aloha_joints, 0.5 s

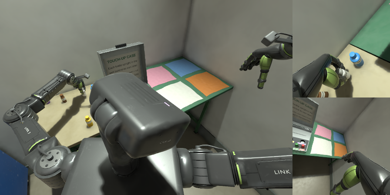R joints 24 117 20 92 116 -94 10, 315 -450 1197, 0 0 -100, 100 0 0, 96, tips 15 -12 123, 21 106 124, 4 106 125, -13 107 122, -28 104 102. L joints 87 55 -85 74 67 -62 36, 626 404 862, 0 -1 -100, -97 -22 0, 19, tips 15 -29 124, 24 -63 126, 6 -62 125, -10 -42 56, -22 -41 51. Torso joints 293. Base. Camera -129 -58 1497, 73 1 -68, 1 -100 -1
[1.527, 0.967, -1.475, 1.287, 1.174, -1.075, 0.629, 0.19, 0.015, -0.029, 0.124, 0.024, -0.063, 0.126, 0.006, -0.062, 0.125, -0.010, -0.042, 0.056, -0.022, -0.041, 0.051, 0.421, 2.039, 0.345, 1.600, 2.031, -1.642, 0.180, 1.00, 0.015, -0.012, 0.123, 0.021, 0.106, 0.124, 0.004, 0.106, 0.125, -0.013, 0.107, 0.122, -0.028, 0.104, 0.102, 0.293, 0.000, 0.000, 0.000]

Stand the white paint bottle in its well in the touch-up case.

[1.657, 0.963, -1.472, 1.296, 1.227, -1.201, 0.598, 0.04, 0.017, -0.044, 0.120, 0.022, -0.055, 0.123, 0.006, -0.057, 0.123, -0.010, -0.042, 0.056, -0.021, -0.041, 0.052, 0.417, 2.043, 0.348, 1.594, 2.034, -1.643, 0.178, 1.00, 0.015, -0.012, 0.123, 0.021, 0.106, 0.124, 0.004, 0.106, 0.125, -0.013, 0.107, 0.122, -0.028, 0.104, 0.102, 0.291, 0.000, 0.000, 0.000]
